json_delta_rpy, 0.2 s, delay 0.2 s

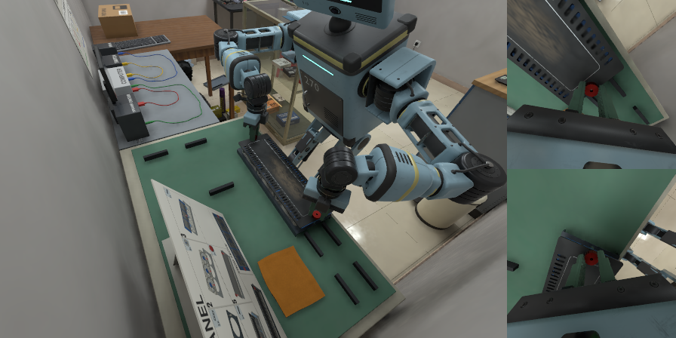R 421 19 929, 0 0 -100, -79 -61 0, 23. L 424 409 928, -1 1 -100, -58 81 1, 23. Base. Camera 788 614 1515, -36 -56 -75, -87 48 5

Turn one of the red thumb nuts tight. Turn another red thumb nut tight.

{"right": {"rotation": {"roll": 0.0, "pitch": 0.0, "yaw": -4.7}, "grip": 0.00}, "left": {"rotation": {"roll": 0.0, "pitch": 0.0, "yaw": -4.7}, "grip": 0.00}}
